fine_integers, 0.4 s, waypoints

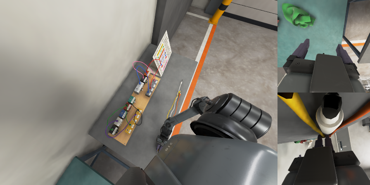R -44 -44 19, -34 75 -57, -91 -41 0, 13. L 166 626 222, 0 0 -100, 0 -100 0, 94. Base. Head -45 68. Camera 200 -40 975, 26 -26 -93, -71 -71 0
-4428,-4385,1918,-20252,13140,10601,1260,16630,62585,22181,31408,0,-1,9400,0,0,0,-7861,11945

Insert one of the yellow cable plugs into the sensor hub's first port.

-4360,-4197,5757,-20674,12002,10754,0,16633,62648,22296,31416,0,0,9400,-11,4,-1,-7858,11945
